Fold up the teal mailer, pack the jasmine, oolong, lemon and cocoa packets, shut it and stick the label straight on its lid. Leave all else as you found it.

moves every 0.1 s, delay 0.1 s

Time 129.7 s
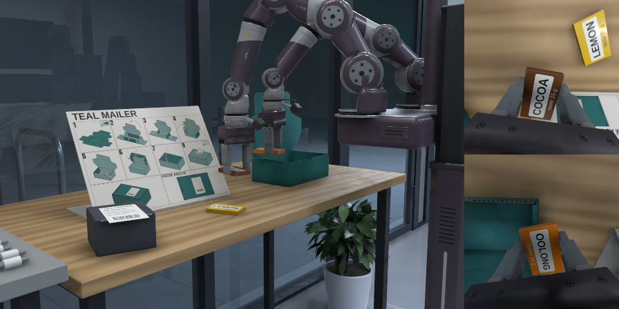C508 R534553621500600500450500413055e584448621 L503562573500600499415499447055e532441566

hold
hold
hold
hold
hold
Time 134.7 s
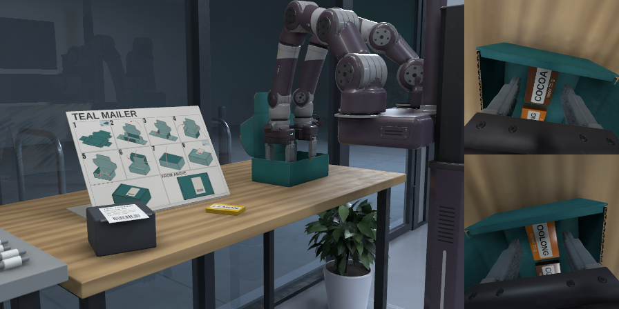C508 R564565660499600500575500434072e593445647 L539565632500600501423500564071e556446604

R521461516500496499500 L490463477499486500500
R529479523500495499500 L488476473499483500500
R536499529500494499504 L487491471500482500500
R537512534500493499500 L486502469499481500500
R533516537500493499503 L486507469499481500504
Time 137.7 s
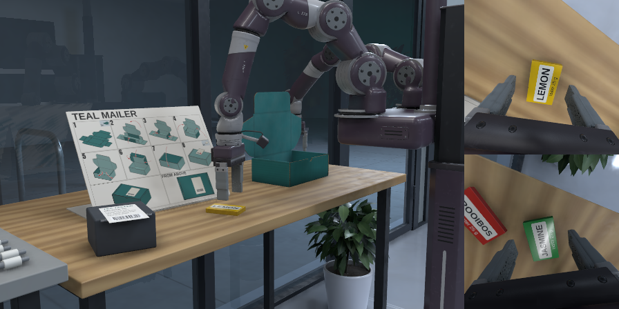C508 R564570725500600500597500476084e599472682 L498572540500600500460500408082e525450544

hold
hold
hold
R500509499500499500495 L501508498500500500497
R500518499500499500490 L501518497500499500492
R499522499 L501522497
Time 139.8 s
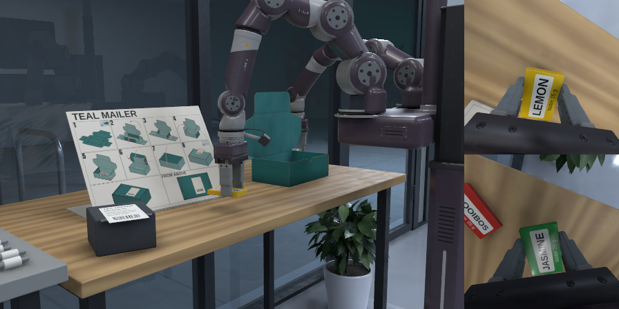C508 R568566719499600501596501472055e601463679 L500569545500600500449499414054e527447548

R520488475499507500500 L504499515500508500500
R517490480499506500500
R511493488
hold
hold
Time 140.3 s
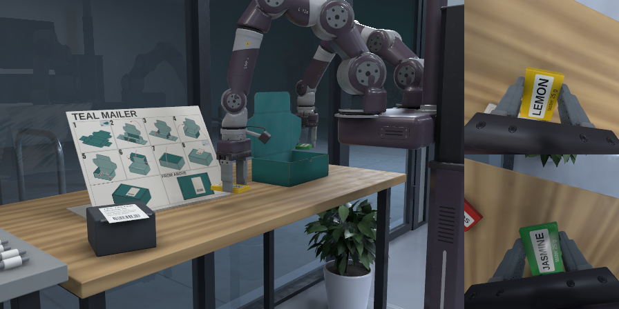C508 R574562711500600500593500464055e605454675 L501569549500600500443500418054e527447551

hold
hold
hold
B496500500
B483500500
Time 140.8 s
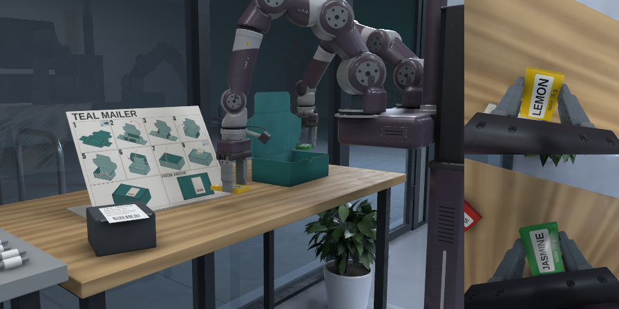C508 R575562710500600500593500464055e605454674 L501570548500600499443499418054e527447550

B469500501
B461500501
L504498497 B462501501
B474501501
hold
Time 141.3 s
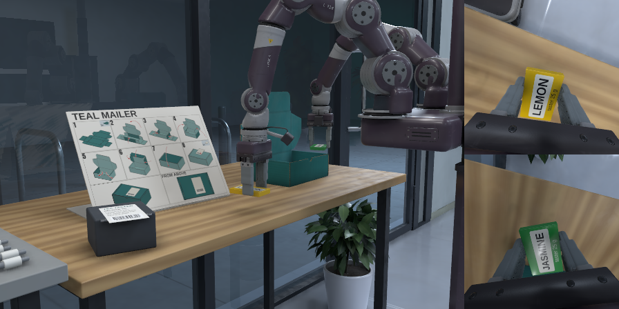C508 R588561697499600501593501465055e618454663 L516569535499600500444500417054e540447538

hold
hold
hold
hold
hold
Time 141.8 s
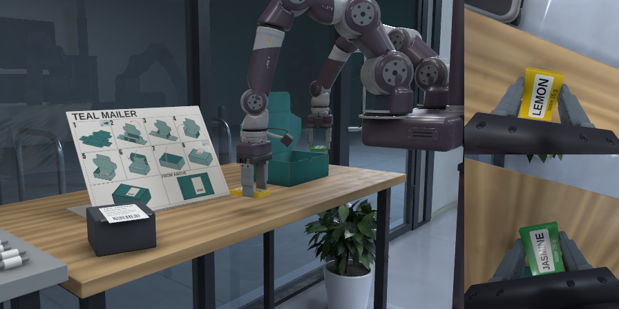C508 R587562698500600500594500465055e618454662 L514569536500600500444499417054e540447538

L501499500
hold
hold
hold
R504493488500502500500 L504497511500506500500
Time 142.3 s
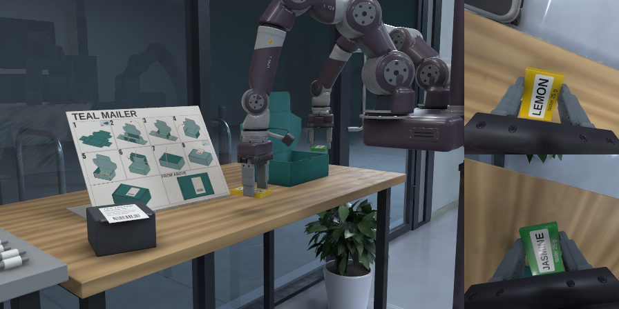C508 R587562698500600500593500464055e618454662 L514569537500600500443499418054e540447538

R506488477500505500500 L507495523500512500500
R503486469500507500500 L509494531500515500500
R498485463499509500500 L510494535501516500500
R488482460499509500500 L510494537501518500500
R480481459499510500500 L509493537501518500500
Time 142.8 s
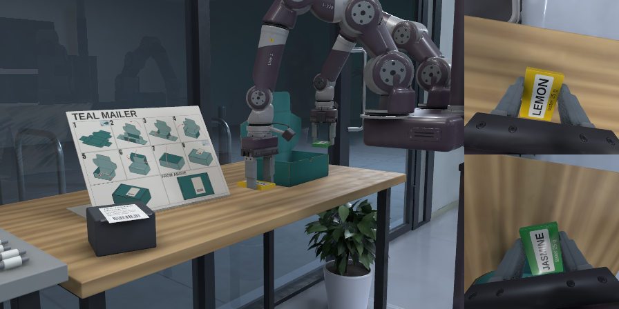C508 R584553679499600500587501450055e618443651 L519566555499600499421499439054e544444550

R472480461500510500500 L510493537501518500500
R468483465500510500500 L510493536501518500500
R466496468499510500500 L510493537501518500500
R466512471499509500500 L510492538501518500500
R474529479499506501500 L510492538501518499500
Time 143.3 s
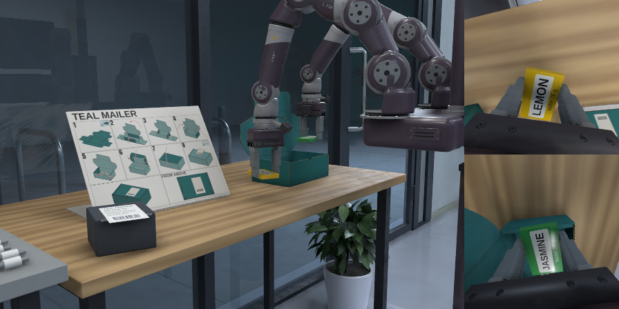C508 R568551663501600500577500436055e609443640 L524563573499600499406499466054e550442563

R483541487500504501500 L510491537501518499500
R492542493500502501500 L511490537501518500500
R497536496 L511489537501518500500
R500527498 L510488537501518500500
R500521499 L510487536501518499500
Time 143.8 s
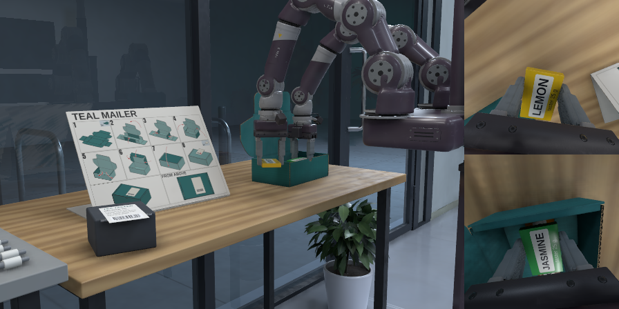C508 R563571659500600500575500434055e600457641 L529558593499600500400499499054e557440573

R501516500 L510486535501518499500
R501512500500500500513 L510485536501518500500
R501506499 L510485536501518500500
L510486535501519499500
L510489534500519499500
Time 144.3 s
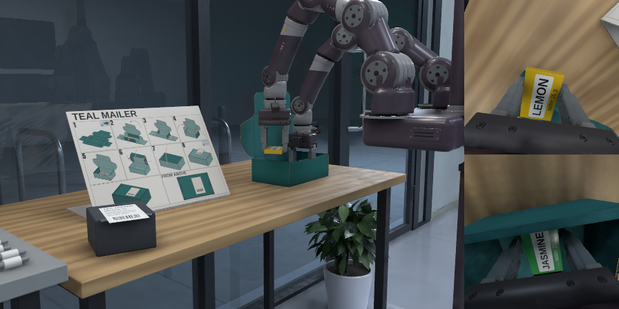C508 R563576659500600500575500434068e598462642 L535550614500600500407500537054e563439580

L509494534500518500500
L509503535501518500500
L509515533501517500500
L508529526501514500500
L506539519501510500500
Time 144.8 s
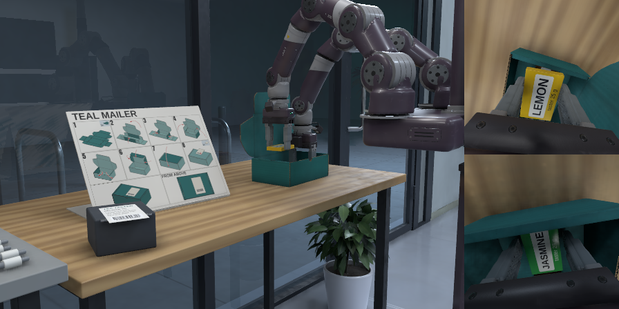C508 R563576659500600500575500434068e598462642 L539559631500600499422501563054e565447592

L504539512501506500500
L503533506501503500500
L501526502
L501520500
L501515499501500501500
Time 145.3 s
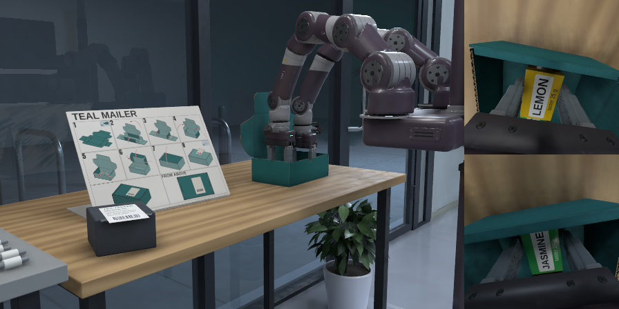C508 R563576659500600500575500434068e598462642 L540575634501600500425501566054e562460599

L500512499501500501513
L500506499
L501501499500500500500
L501499500
hold
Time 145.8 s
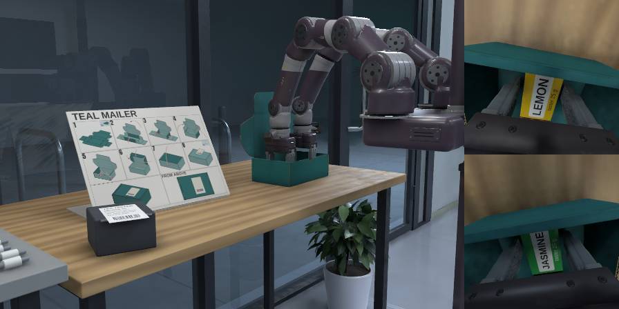C508 R563576659500600500575500434068e598462642 L540577634500600500425500567067e562463600

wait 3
L500499499
hold
L500499499
hold
hold
R501487500 L501486499
R501473501 L501473498
R503463501500501501500 L500463496
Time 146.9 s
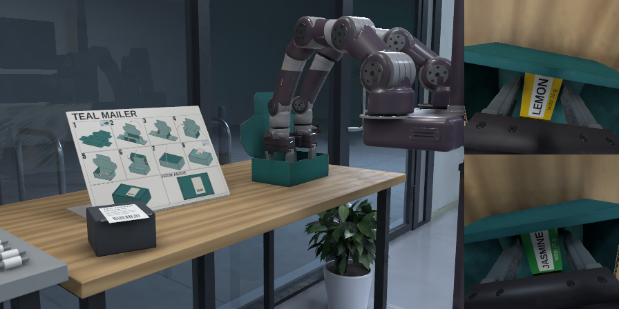C508 R563573659500600500575500434068e600457641 L539573634500600500425500566067e563458598

R505458502500501501492 L498459494500500500492
R510455507 L495455489500499500500
R516457512500501500489 L491456482501498500494
R526469521501502500500 L484469472501497501500
R533483529501503500494 L476484463500496501493
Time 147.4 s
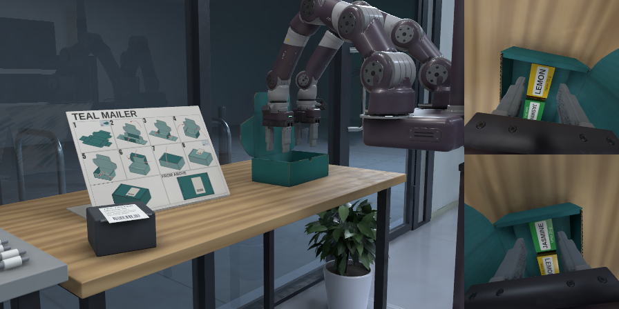C508 R571549665498600501573502432053e612441640 L535550625499600502423497564053e565442586

R532490537501504500500 L467491464500496500500
R526491543501504500494 L461491469500497501494
R516487546501503500500 L456486479
R506484545501501500500 L455483489
R493484539502498501500 L460484502500502502500
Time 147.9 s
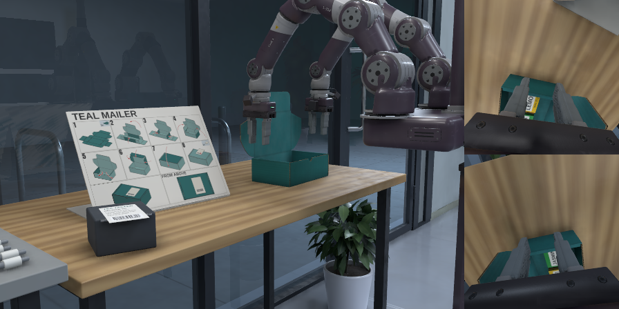C508 R581544685497600502570504429041e621440650 L516545612498600503421496561040e555441577

R483486531502497501500 L467486513500504502500
R479489522501496500500 L476488518500505501500
R480491515501496500500 L483491518500504501500
R489495507 L491495511
L498498503501501501500
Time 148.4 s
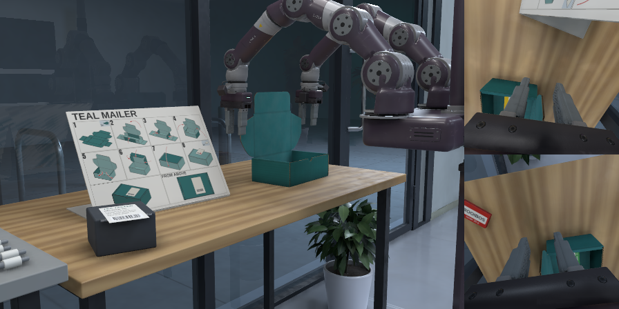C508 R572537699496600503574505433041e617445655 L501539620497600503425496566040e550446580

R501499499
hold
R499499498500500500492 L502499501500500500493
R492499491 L507499508
R486499483500500500494 L514499515500500500490
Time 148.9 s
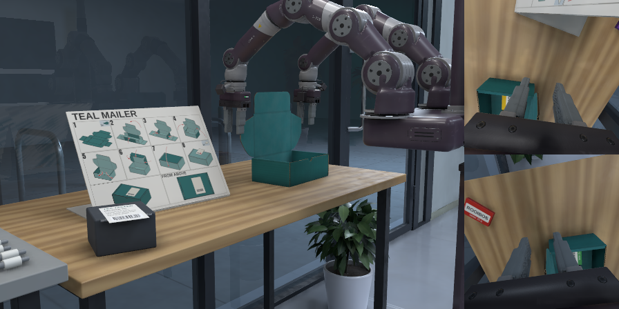C508 R571537697496600504574505433033e616445654 L502538622496600504425495566033e551446581

R483499480 L517499518
R484499481500501500474 L517499518500500500474
R493500486 L514499509
R501500488499501501500 L512500501501498500500
R502500487499507501500 L513500499501492499500
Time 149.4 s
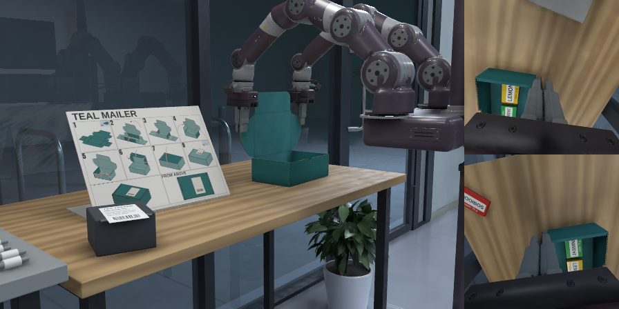C508 R566537691497600504573505432006e614445650 L508538627496600503425495566006e555445583

R502500487499514501500 L513500499501486499500
R501500488499518501500 L512500500501483499500
R501500488499518501500 L512500500501482499500
R502499488500517501500 L513500500501482499500
R502499488500517501500 L512500500501483500500
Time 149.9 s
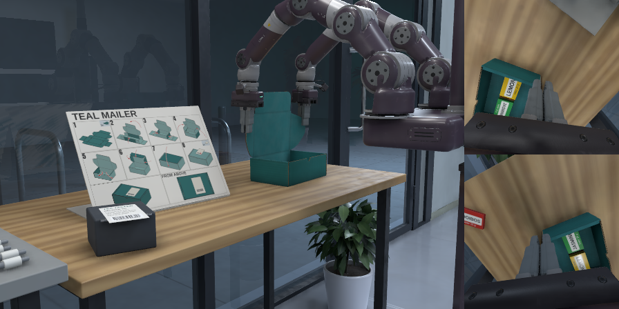C508 R569538687496600503551505414006e616442648 L512539624496600503409495541006e557442582

R501499488500517501500 L512499500501483500500
R501499488500517501500 L512499500501483499500
R501499489500517501500 L511499500500483499500
R501499489500517501500 L511499500500482500500
R501499489499517501500 L511499500501482500500
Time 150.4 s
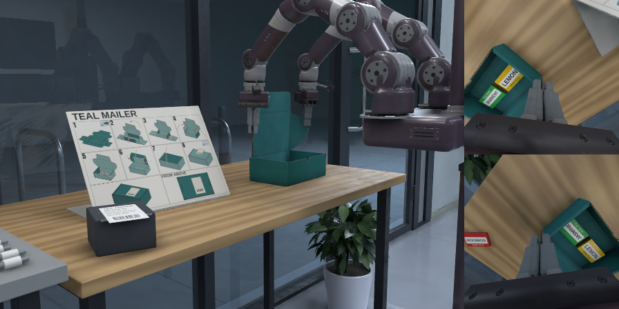C508 R570538682496600504518504402006e617440645 L517539624496600503400496508006e560440581

R501499489499517500500 L511499501501483499500
R500499490500517500500 L511500501500483499500
R500499490500517500500 L510500501500483499500
R500499490499517501500 L510499501501483499500
R499499490499518501500 L510499502501482499500
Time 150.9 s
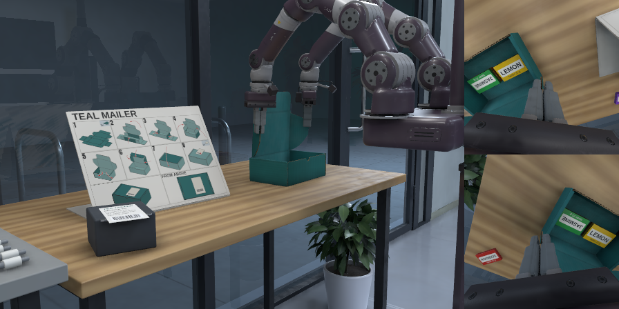C508 R570538676496600504481503402006e617438643 L523539625496600503404497471006e562439582

R498499490499518501500 L510499503501482500500
R497499491499518501500 L509500503501482500500
R497499491500518501500 L508500504501482499500
R497499491500517501500 L508499504501482499500
R496499491499517501500 L508499505501482499500
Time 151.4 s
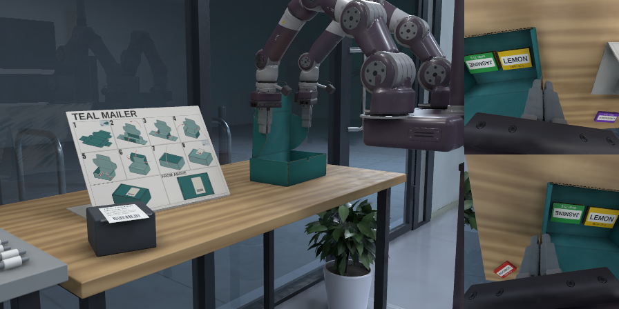C508 R568538672496600504449502414006e616438640 L527539627496600503420499439006e565438583

R496499492499518501500 L508499505501483499500
R495499493499518501500 L507499506501483499500
R495500492500516502500 L507500505502483500500
R500503491502509507500 L508503500506490503500
R506506490505502512500 L510507495511498506500
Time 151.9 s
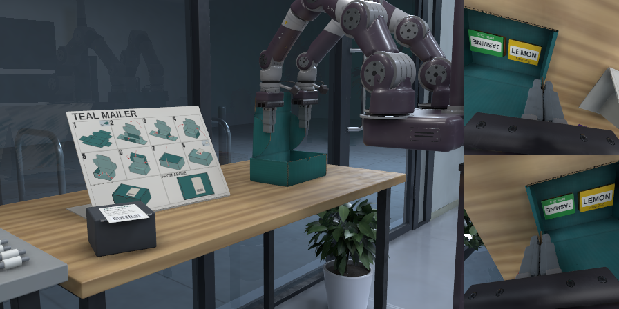C508 R566539668494600505427499432006e616437638 L530539630495600505441501419006e567437583

R510509490507499513500 L511509492513502508500
R510509492508497513500 L509510491512503509500
R509510493508495513500 L508511491511504510500
R508510493508494513500 L508511492511505510500
R508511493509495513500e507505496 L507512493511505510500e502501498
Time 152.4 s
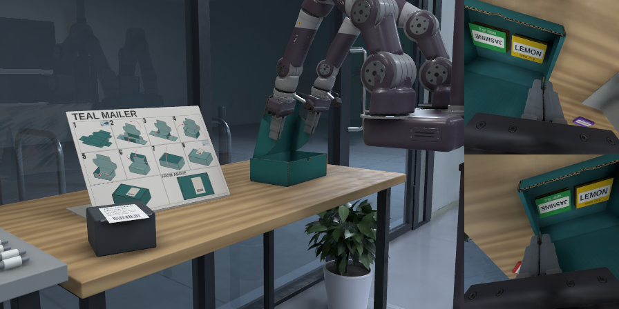C508 R571545664467592520432491427006e622433634 L535546625477592531435509425006e572434577

R507511493509496512500 L507512494511504510500
R503509490508499509500 L511510498508501509500
R503507494508501507500 L506508497505499509500
R503506497509501505500 L502507497503498510500
R503507499510501504500 L502508496503498510500
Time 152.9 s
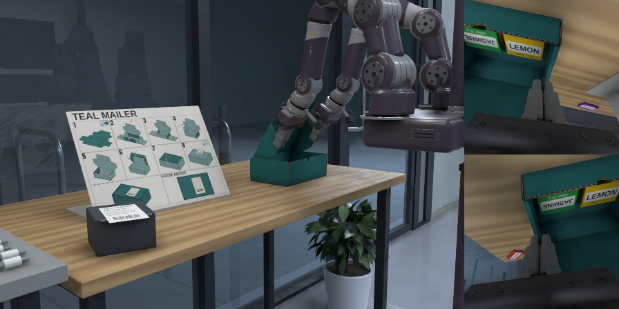C508 R574550662453581535435496424006e620438632 L537551623459581542432504427006e573438580

R504510499512501506500 L502511495505499513500
R505512497513500509500 L503514495507500513500
R504508498508500506500 L502509497504501508500
L501503498501501503500
hold
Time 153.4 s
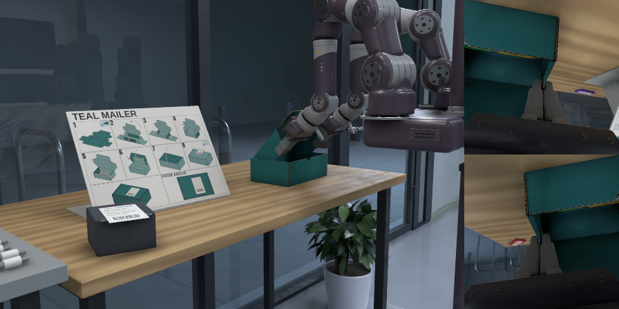C508 R575555662447570548435502424006e614446631 L538555621446569548432498427006e573446586

R500499499500500500500
L501500499500500500514
hold
L501500500
hold
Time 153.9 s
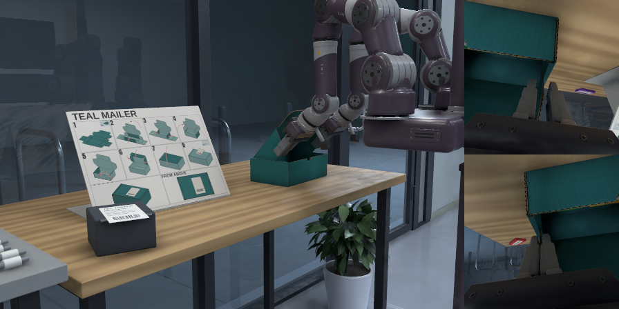C508 R575554662447570548435502424006e614446631 L538556621446569548432498427020e573447586

L503498497
L516492485
L528486475500501501500
L525484483500506504500
L516485497499512507500
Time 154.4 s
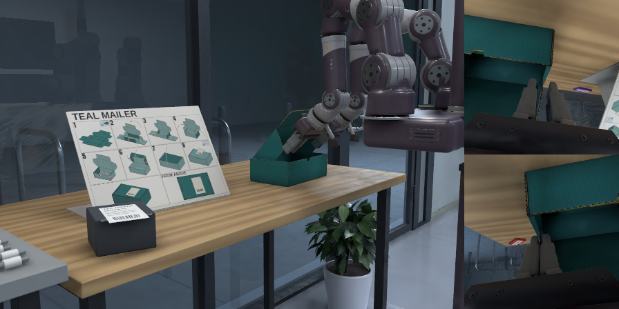C508 R575554662447570548435502424006e614446631 L548550614447567551427495431020e579442583

L511485505499516508500
L511485506499517509500
L512485505499516509500
L512485505500516509500
L512485505500516509500
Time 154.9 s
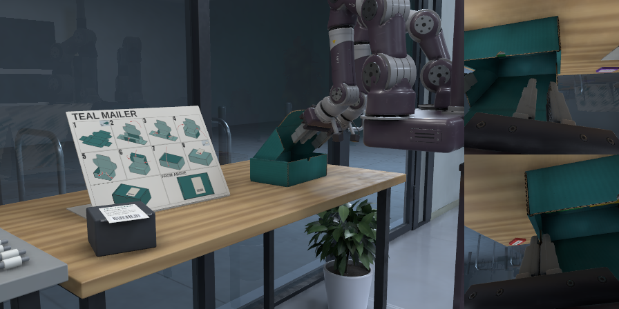C508 R575554662447570548435502424006e614446631 L553543617453561564413482454020e581439578

L512486505499516509504
L512486505500516508500
L513485505500516508503
L513486505499516509500
L513486505499516509504
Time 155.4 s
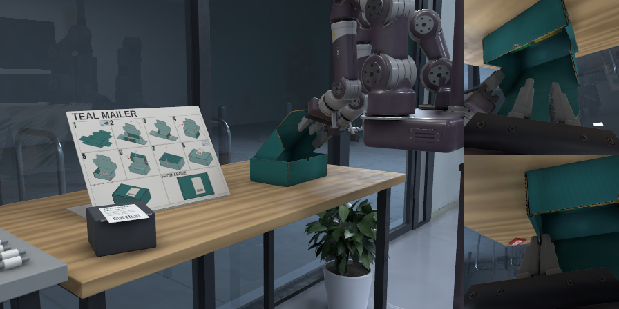C508 R575554662447570548435502424006e614446631 L560535619465555576408466482027e582434572

L512485505500516509500
L512485505500516508503
L511486506499516508500
L510486508499516509503
L509486509500516509500
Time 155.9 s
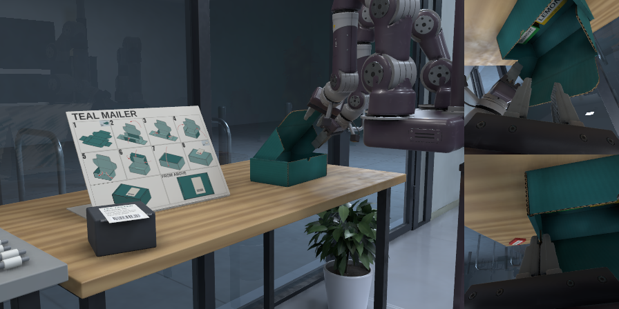C508 R575554662447569548435502424006e614446631 L566527623480551583414450510037e584429565

L507486511500516508500
L505486512499516508500
L503488513499516509500
L501489513500516509500
L500490513500516508503
